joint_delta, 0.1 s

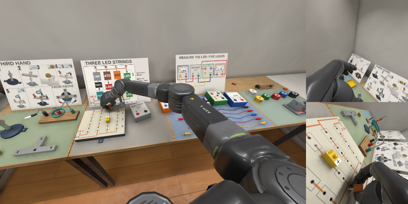R joints 82 14 -90 51 102 -41 -56, 660 -12 40, 32 -3 -95, 20 98 3, 9, tips 4 35 122, 22 56 123, 5 62 125, -10 43 56, -22 42 51. L joints 62 75 -11 134 49 -95 99, 433 369 441, 77 -22 -60, -50 -79 -35, 96, tips 15 12 123, 21 -106 124, 4 -106 125, -13 -107 122, -28 -104 102. Torso joints 265. Base. Head -25 40. Camera 98 -35 560, 65 -33 -68, -43 -90 3

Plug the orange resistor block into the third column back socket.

R492498496495498501498491t521547468i497481491m500472483r500500500l500499500 L503498499499500499499500 E501500
